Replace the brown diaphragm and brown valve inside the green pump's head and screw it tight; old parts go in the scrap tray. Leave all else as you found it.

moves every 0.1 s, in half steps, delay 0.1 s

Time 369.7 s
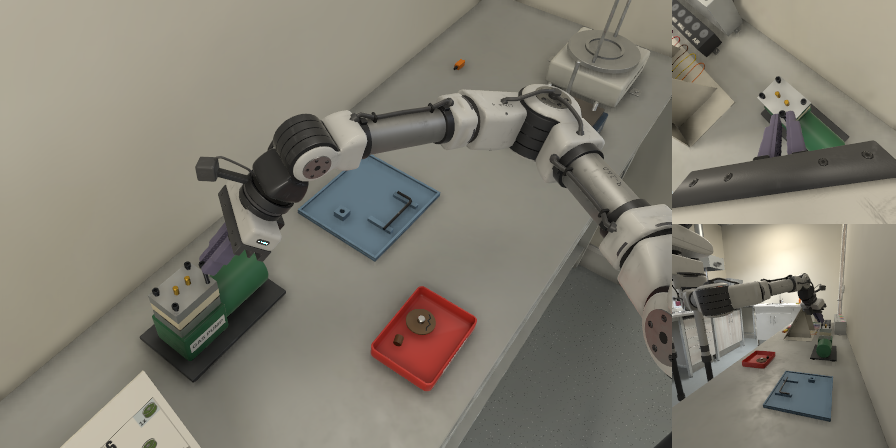C548 R458672385440578481470500595008e576642429

R500510500
R502514499
R502514499
R500516500
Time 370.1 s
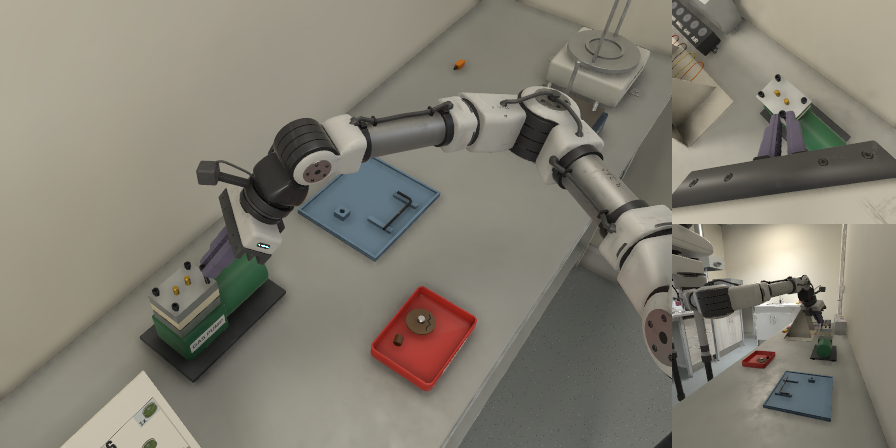C548 R458674385440578481470500595008e576643429

R500514503
R500512503
R500510500
R500508500
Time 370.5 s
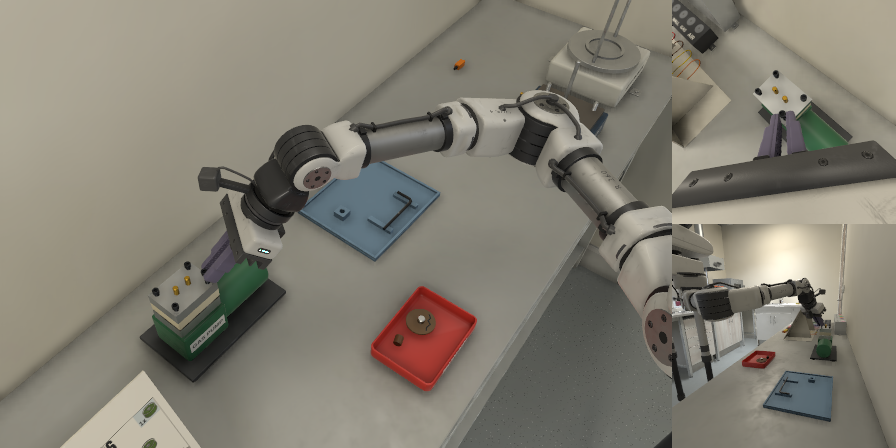C548 R458677386440578481470500595008e576645429

R500506500
R500504500
hold
hold
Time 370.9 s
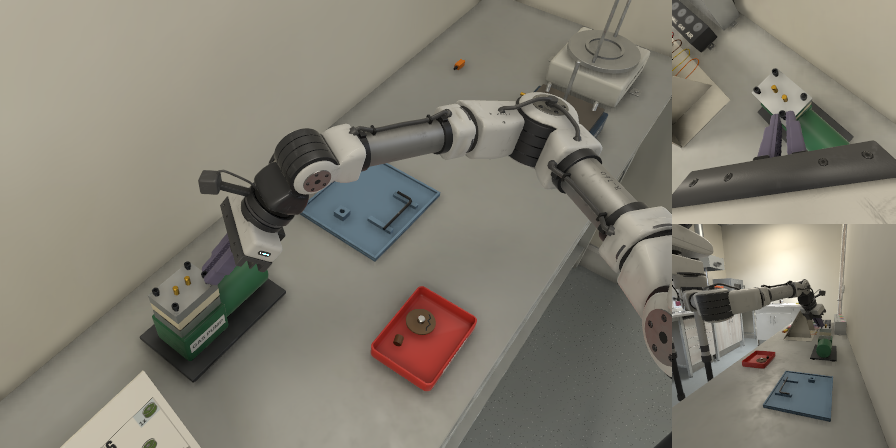C548 R458678385440578481470500595008e576645429

hold
R500500500500500500510
R500500500502500499506
hold
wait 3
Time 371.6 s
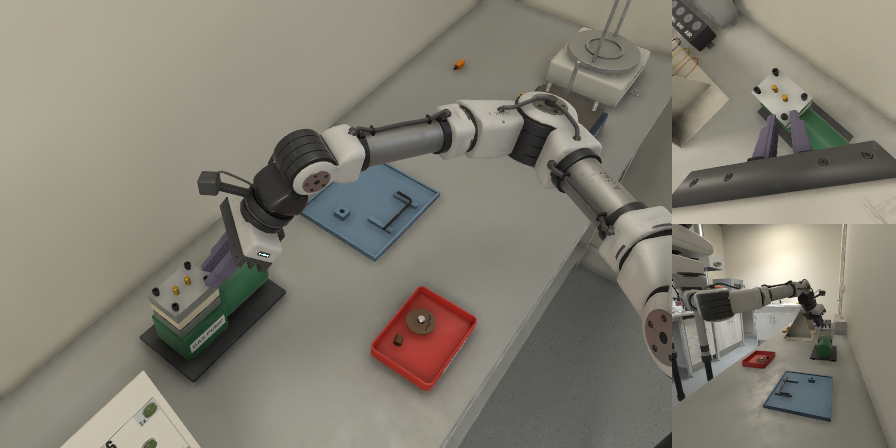C548 R458678385441578481470500595018e576645429

R500492500
R501478502e501482502
R501464502501500494500
R504456502505500483500
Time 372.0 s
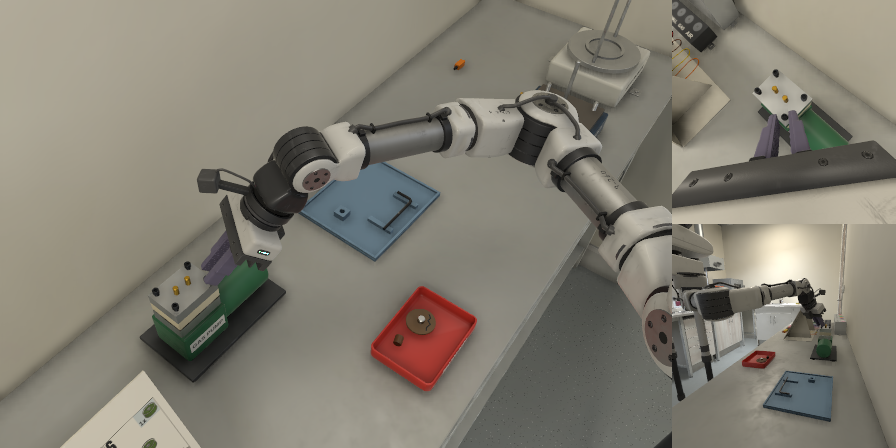C548 R458677385441578481470500595014e576644429

R506456501507500477500
R507462502509500473500
R504472502508500478500
R501484502506500488500
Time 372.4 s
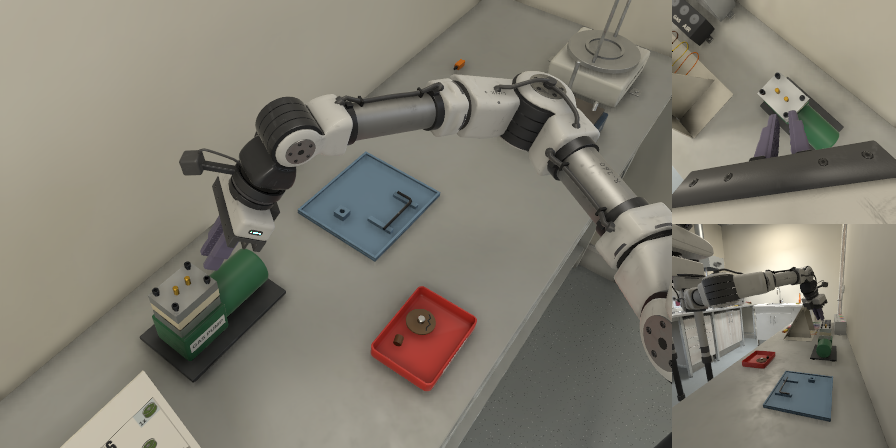C548 R459668386452586485470500595014e570634427

R500498500502500496500
hold
hold
R500500500
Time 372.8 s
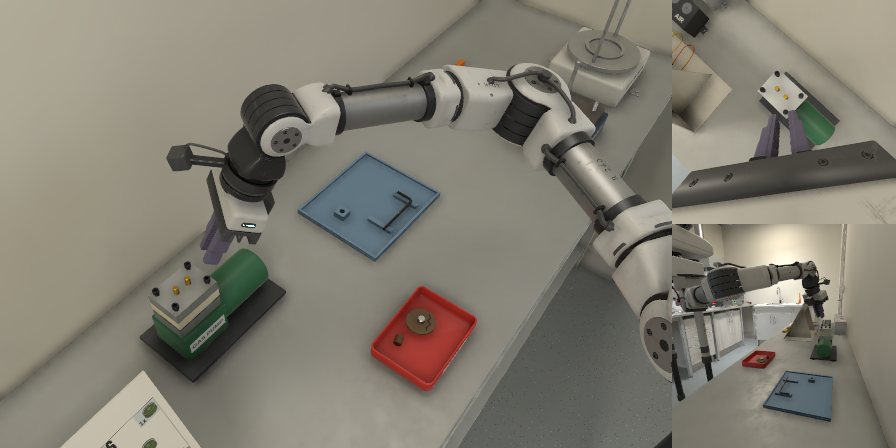C548 R459666386457589487470500595014e567631425

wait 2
R495502494516468497500e482486491
R487502487532436495500e465482482
R483502483539416494500e452484475
R483506483536414494500e453490474
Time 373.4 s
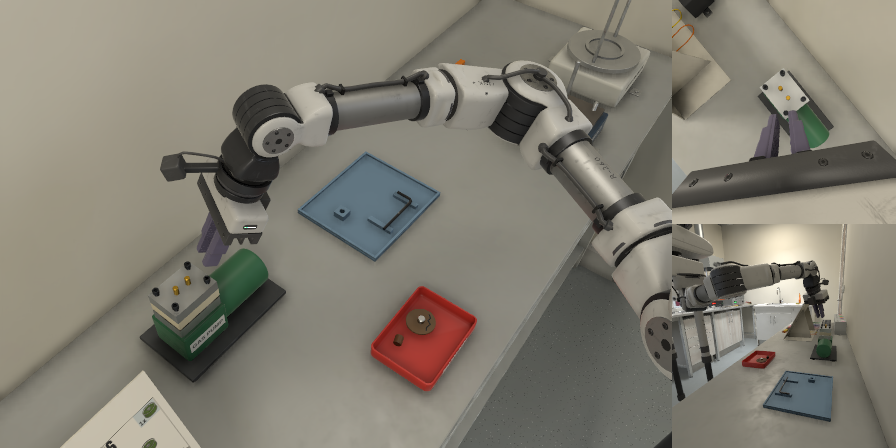C548 R458667385461591488451491587014e564629423

R485504484533414494500e453486471
R486504483532414492500
R486502483531412491500
R483504483528412490500e451494465
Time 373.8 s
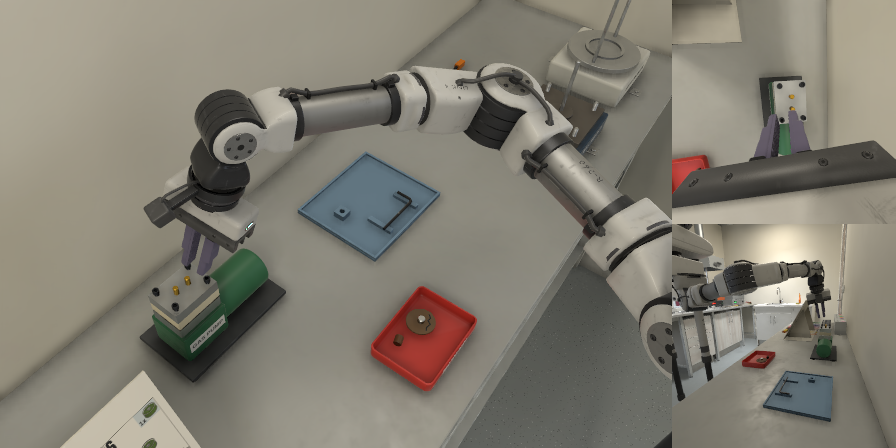C548 R455667381472596491411478540014e555627418

R483504483524410491500e453490464
R485502484521410488500
R486502483518410488500
R485502484516410487500e456498458
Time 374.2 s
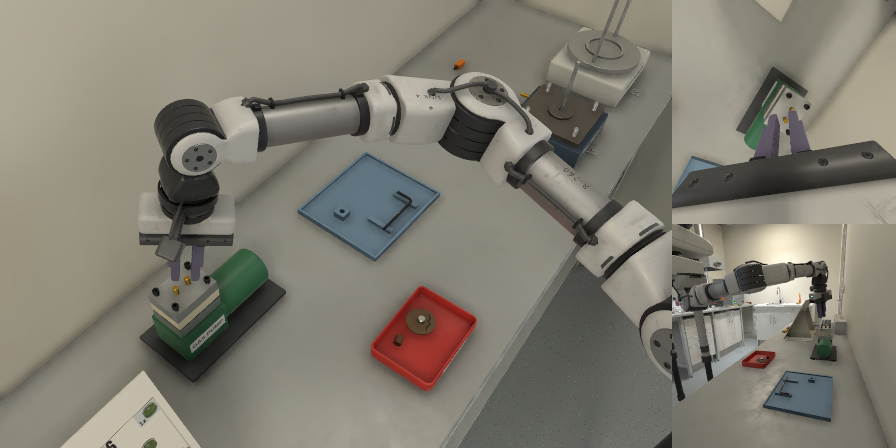C548 R452668378484599494404483477014e545626411

R485504484513408487500e458496457
R485502484512408486500e461496454
R489504486508406488500e467502462
R492508491504410492500e476504473
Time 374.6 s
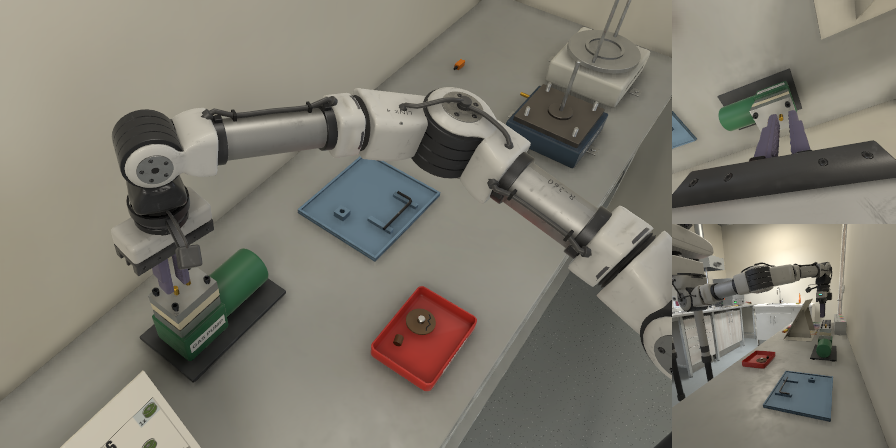C548 R449669375496600498436496423014e536625402

R496506495502440496500
R499502498500474500500
hold
hold
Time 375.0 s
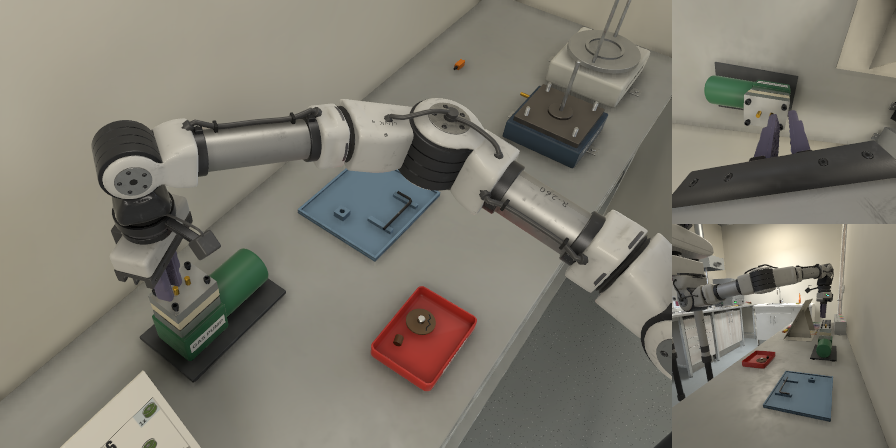C548 R448670373500600500474500403014e533626398

hold
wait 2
R498524501502462499500
R498546501502430499500
R500556500500432500500
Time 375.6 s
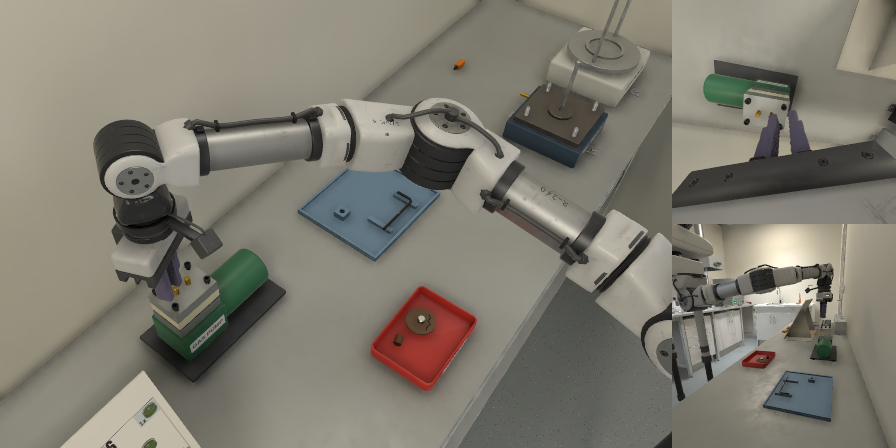C548 R447671374500600500482500402014e533627398

R500544500500456500500e503520507
R500524500500480500500e503506503
R500508500
hold
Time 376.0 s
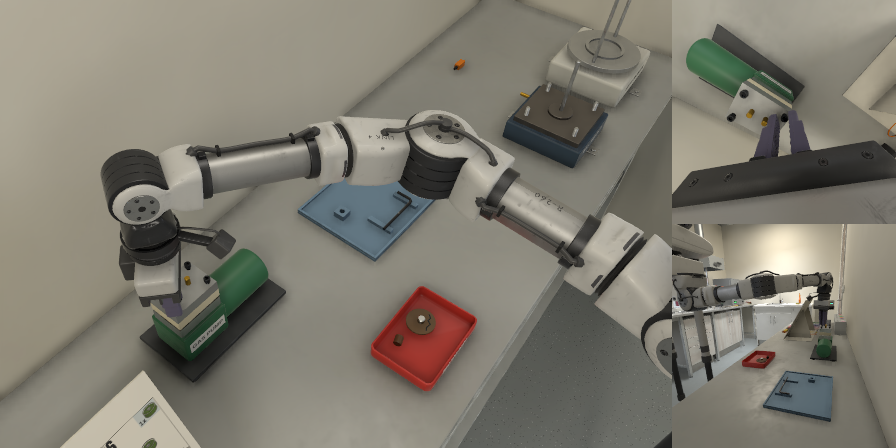C548 R447680373500600501517501401014e533631399

hold
R500500500500500500500
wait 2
R500500500500500500486
hold
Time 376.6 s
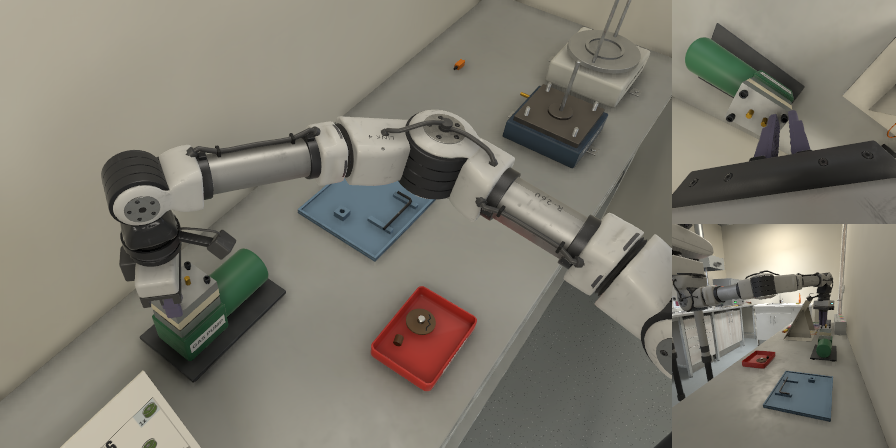C548 R447680374500600500517500401014e533631400

hold
hold
hold
hold
R498500501500526500500
